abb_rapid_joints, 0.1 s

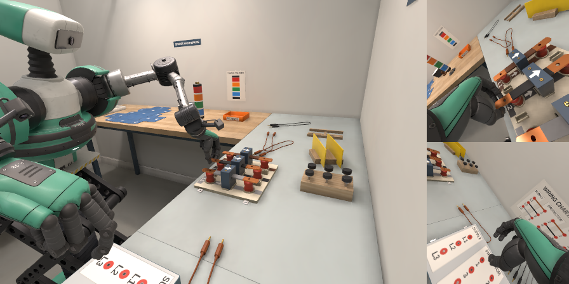R joints 23 131 -25 117 -50 30 173, 457 -411 993, 0 1 -100, 99 16 0, 40, tips 15 19 124, 24 74 125, 6 74 126, -10 41 66, -22 39 60. L joints 114 26 -117 97 76 -97 140, 528 149 854, -1 0 -100, -33 -94 0, 16, tips 15 -32 124, 24 -63 125, 6 -62 125, -10 -41 57, -21 -40 52. Torso joints 201. Base. Camera 685 -607 1216, -18 92 -36, 98 17 -6
T_ROB_R: MoveAbsJ [23.2,131.0,-25.2,116.6,-50.3,30.4,172.6], vmax, fine, tool0;
T_ROB_R: g_MoveTo 39.6;
T_ROB_R: Set_thumb [14.6,19.5,124.5];
T_ROB_R: Set_index [24.3,74.1,125.4];
T_ROB_R: Set_middle [6.4,74.1,125.6];
T_ROB_R: Set_ring [-10.1,40.6,66.1];
T_ROB_R: Set_little [-21.5,39.3,59.6];
T_ROB_L: MoveAbsJ [113.9,25.7,-117.1,97.1,76.3,-96.5,140.3], vmax, fine, tool0;
T_ROB_L: g_MoveTo 15.8;
T_ROB_L: Set_thumb [15.1,-31.8,123.8];
T_ROB_L: Set_index [23.8,-62.7,125.1];
T_ROB_L: Set_middle [5.7,-62.4,125.2];
T_ROB_L: Set_ring [-9.6,-40.9,57.2];
T_ROB_L: Set_little [-21.0,-40.1,51.8];
Set_torso [200.8];
Set_base [0.0,0.0,0.0];

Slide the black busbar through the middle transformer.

T_ROB_R: MoveAbsJ [23.3,130.9,-25.2,116.6,-50.2,30.5,172.5], vmax, fine, tool0;
T_ROB_R: g_MoveTo 40.0;
T_ROB_R: Set_thumb [14.5,19.6,124.5];
T_ROB_R: Set_middle [6.3,74.0,125.6];
T_ROB_R: Set_ring [-10.1,40.6,66.2];
T_ROB_R: Set_little [-21.4,38.7,59.5];
T_ROB_L: MoveAbsJ [113.0,23.5,-116.5,92.5,76.1,-96.1,138.2], vmax, fine, tool0;
T_ROB_L: g_MoveTo 1.1;
T_ROB_L: Set_thumb [16.1,-41.7,120.9];
T_ROB_L: Set_index [23.2,-58.0,123.8];
T_ROB_L: Set_middle [5.5,-57.0,123.2];
T_ROB_L: Set_ring [-10.5,-41.7,56.4];
T_ROB_L: Set_little [-20.9,-40.8,51.0];
Set_base [0.1,0.2,0.0];
